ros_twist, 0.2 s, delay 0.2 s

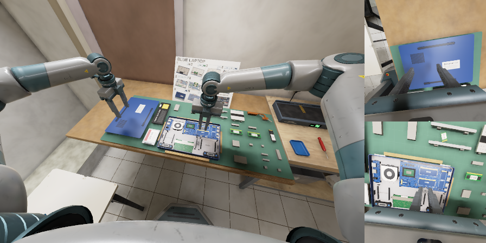R 538 -73 92, -1 -1 -100, -14 -99 1, 19. L 606 383 118, 0 0 -100, 99 -15 0, 76. Base. Camera 134 7 601, 65 5 -76, 8 -100 0

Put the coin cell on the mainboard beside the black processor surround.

right_twist: {linear: {x: 0.007, y: 0.035, z: -0.085}, angular: {x: 0.00, y: 0.00, z: 0.00}}
right_gripper: {position: 0.016}
left_twist: {linear: {x: 0.000, y: 0.002, z: -0.001}, angular: {x: 0.00, y: 0.00, z: 0.00}}
left_gripper: {position: 0.076}
cmd_vel: {linear: {x: 0.000, y: 0.000}, angular: {z: 0.00}}
